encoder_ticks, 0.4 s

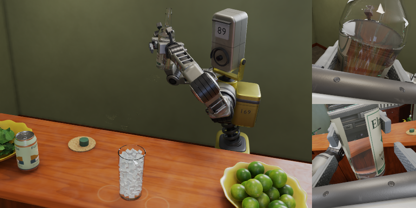R joints 70 18 -18 101 -59 80 -20, 351 -18 1353, -29 95 -9, 96 29 0, 110. L joints -20 129 62 125 -23 9 -17, 347 0 1393, 39 -91 -9, -92 -40 1, 78. Torso joints 442. Camera 108 1495 1816, 16 -88 -44, -98 -20 6
2842,2257,1845,3200,1376,2956,1826,110,1821,3515,2749,3469,1781,2147,1858,78,442

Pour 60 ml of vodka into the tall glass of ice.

2878,2311,1860,3080,1418,3093,1749,110,1935,3465,2600,3519,1765,2067,1882,68,442
